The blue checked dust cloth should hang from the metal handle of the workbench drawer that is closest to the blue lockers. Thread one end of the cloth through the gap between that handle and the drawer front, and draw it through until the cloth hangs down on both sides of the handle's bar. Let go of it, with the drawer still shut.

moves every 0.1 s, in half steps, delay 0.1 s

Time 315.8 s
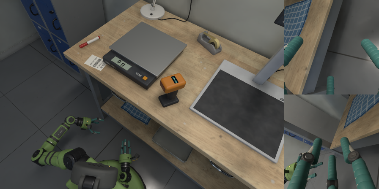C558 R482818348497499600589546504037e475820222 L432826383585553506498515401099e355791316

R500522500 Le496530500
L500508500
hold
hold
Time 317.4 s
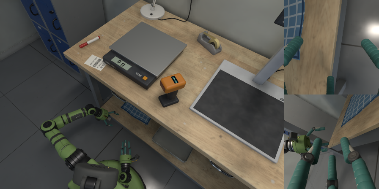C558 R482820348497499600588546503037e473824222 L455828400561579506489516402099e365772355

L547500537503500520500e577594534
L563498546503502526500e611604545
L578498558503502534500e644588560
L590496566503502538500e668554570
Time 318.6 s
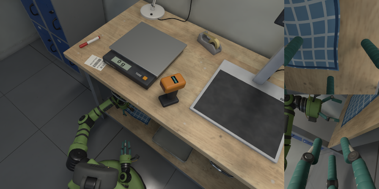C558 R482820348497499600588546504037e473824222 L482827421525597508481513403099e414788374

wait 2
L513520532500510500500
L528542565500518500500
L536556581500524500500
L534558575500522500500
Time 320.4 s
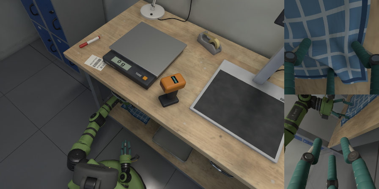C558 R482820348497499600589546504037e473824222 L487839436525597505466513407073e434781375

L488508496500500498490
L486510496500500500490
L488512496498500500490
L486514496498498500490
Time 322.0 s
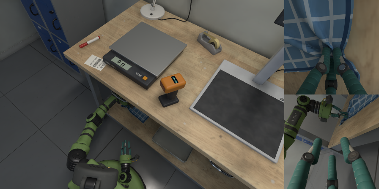C558 R482820348497499600589546504037e473824222 L483839436526596505467514407007e429783375

L479458451
L468444427500502494500e394530489
L460446413500506488500e379532479
L451472401499508480500
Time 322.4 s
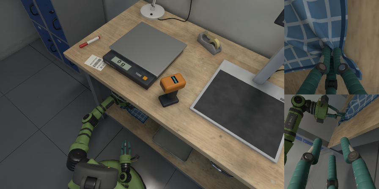C558 R482820348497499600588546504037e473824222 L479832426529596505466515407007e414787374

L447490391501510472500
L443502383501512468500
L443506381501514466500
L443506379501514466500
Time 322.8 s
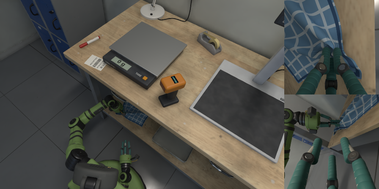C558 R482820348497499600589546504037e473824222 L471831410542591505464521409007e388791365

L443506381501514466500e352414436
L447506385499514468500e373360453
L453504391499514470500e409308478
L459502399499512472500e458300495
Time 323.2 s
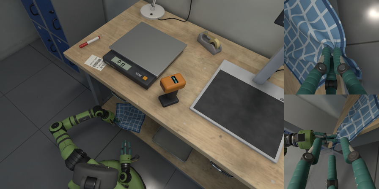C558 R482820348497499600588546504037e474824222 L462832391559581501462529412007e366772356

L460502411499508474500e486330500
L458504421499506478500e492384490
L464506443502504484500e490438484
L477504469
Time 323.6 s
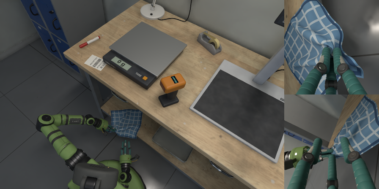C558 R482820348497499600588546504037e473824222 L455833375570571497462534414007e363749356

L490502486
L496500496500500498500
hold
hold
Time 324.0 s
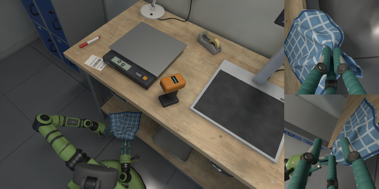C558 R482820348497499600589546504037e473824222 L453833373572569498462536415007e363748354

hold
hold
R500496500 L500496500
R500490500e500492500 L500490500e500492500
R500482500e502482500 L500482500e500482500
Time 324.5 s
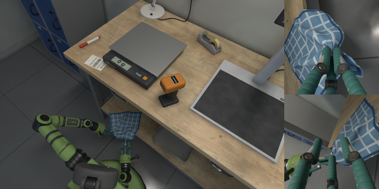C558 R482819348497499600589546504037e473823222 L453833373572569498463536415007e363747354

R500474500e502472500 L500474500e500474502
R500468500e502466500 L500468500e500468502
R500460500e502458500 L500460500e500460502
R500452500e500452500 L500450500e500452500
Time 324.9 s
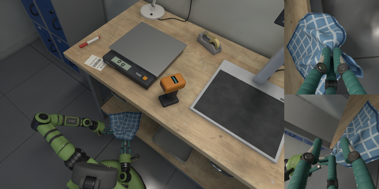C558 R482814348497499600588546504037e473818222 L453827373572569498462536415007e363742354

R500442500e496446500 L500442500e500444500
R500436500e490442502 L500436500e500438498
R500434500e490442502 L500436500e500436498
R500440500e494444500 L500440500e500442500
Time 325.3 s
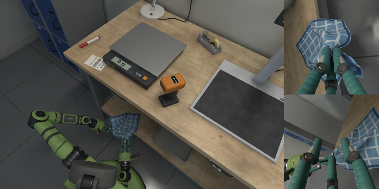C558 R482804348497499600588546504037e472809223 L453817373572569498463536415007e363732354

R500446500e500446500 L500446500e500446500
R500446500e500446500 L500446500e500446500
R500446500e500446500 L502446500e500446500
R500448500e502448500 L502448500e500448500
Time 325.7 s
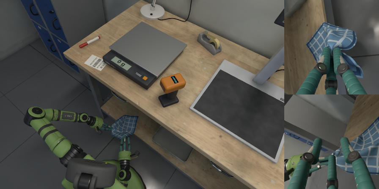C558 R482794349497499600588546504037e471799223 L453808373572569498462536415007e363722354

R500448500e500448500 L500448500e500448500
R500450500e502448500 L500450500e500450500
R500446500e500446500 L500446500e500446500
R500448500e502446500 L500448500e500448500
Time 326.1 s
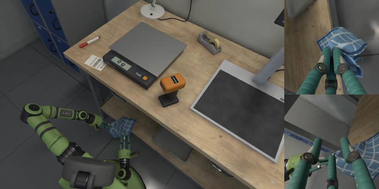C558 R482786349497499600589546504037e471790223 L453799373572569498462536415007e363714354

R500446500e500446500 L500444500e500446500
R500446500e502448500 L500446500e500446500
R500446500e502448500 L500446500e500448500
R500448500e502448500 L500448500e500448500
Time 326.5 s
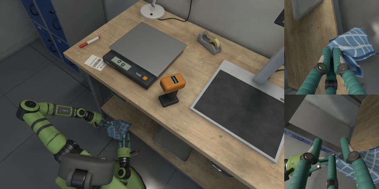C558 R482775349497499600588546504037e472781223 L453788373572569498462536415007e363705354

R500450500e502448498 L500450500e500450500
R500446500e498446500 L500446500e500446500
R500446500e500446500 L500446500e500446500
R500446500e500446500 L500446500e500446500
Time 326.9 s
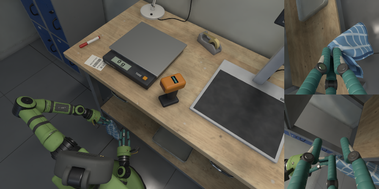C558 R482767349497499600589546504037e471772223 L453781373572569498462536415007e363696354

R500450500e502448498 L500448500e500448500
R500446500e500448500 L500446500e500448500
R500446500e500448500 L500448500e500448500
R500446500e500448500 L500448500e500448500
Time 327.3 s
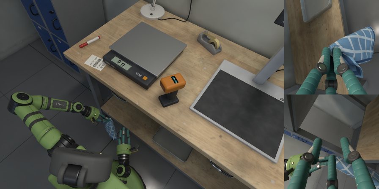C558 R482759349497499600589546504037e472764223 L453772373572569498462536415007e363687354

R500450500e502448498 L500450500e500450502
R500450500e502448500 L500448500e500448500
R500448500e500446500 L500446500e500448500
R500446500e500446500 L500446500e500446500
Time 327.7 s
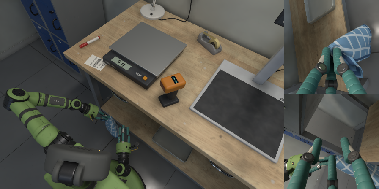C558 R482750349497499600589546504037e472755223 L453763373572569498462536415007e363678354

R500446500e500446500 L500446500e500446500
R500446500e502446500 L500448500e500448500
R500446500e502446500 L500446500e500446500
R500446500e502446500 L500446500e500446500
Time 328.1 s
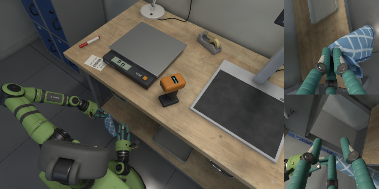C558 R482741349497499600588546504037e472745223 L453754373572569498462536415007e363669354

R500446500e502446500 L500446500e500446500
R500444500e498446500 L500444500e500444500
R500446500e500448500 L500448500e500448500
R500448500e500448500 L500448500e500448500
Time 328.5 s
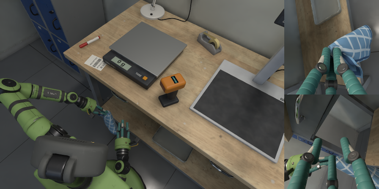C558 R482731349497499600589546504037e472736223 L453745373572569498462536415007e363660354

R500450500e502448498 L502450500e500450500
R500454500e506448498 L502452500e500452502
R500458500e512450498 L500458500e500458502
R500466500e512460498 L500466500e500464502
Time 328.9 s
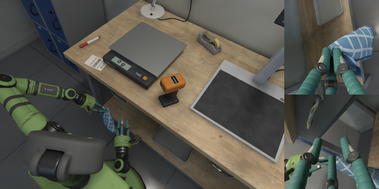C558 R482724348497499600589546504037e472728222 L453737373572569498462536415007e363651354

R500474500e506472498 L500474500
R500484500e502482500 L500484500
R500490500e498492500 L500490500
Re498496500
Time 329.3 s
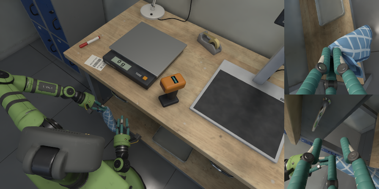C558 R482720348497499600588546504037e473724222 L453733373572569498462536415007e363648355

hold
hold
hold
hold
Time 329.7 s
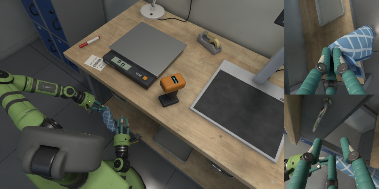C558 R482720348497499600589546504037e473724222 L453733373572569498462536415007e363648355

hold
hold
hold
hold
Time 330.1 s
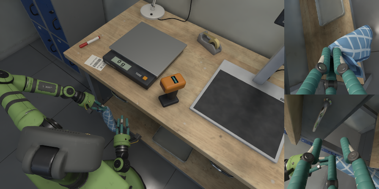C558 R482720348497499600588546504037e473724222 L453733373572569498462536415007e363648355

hold
hold
hold
hold
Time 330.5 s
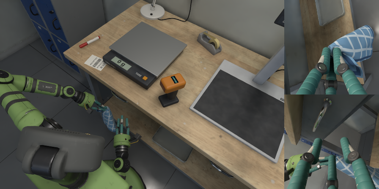C558 R482720348497499600588546504037e473724222 L453733373572569498462536415007e363648355

hold
hold
hold
hold
